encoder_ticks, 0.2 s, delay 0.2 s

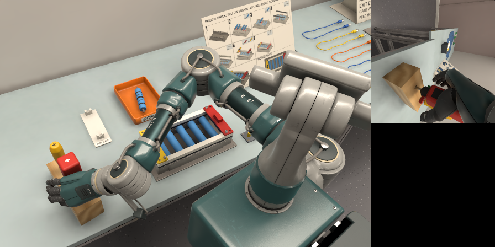R joints 93 0 -102 117 30 -74 20, 426 220 127, 80 -11 -59, 2 99 -16, 83, tips 15 -2 125, 21 96 125, 4 96 125, -13 96 122, -28 97 106. Torso joints 685. Base. Camera -61 294 865, 50 -43 -75, -61 -79 6
3106,2053,889,3384,2391,1203,2276,83,15,-2,125,21,96,125,4,96,125,-13,96,122,-28,97,106,685,0,0,2048

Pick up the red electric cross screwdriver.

3111,2127,1019,3393,2566,1275,2264,76,15,3,125,21,93,126,4,95,125,-13,92,122,-28,94,107,685,0,0,2048
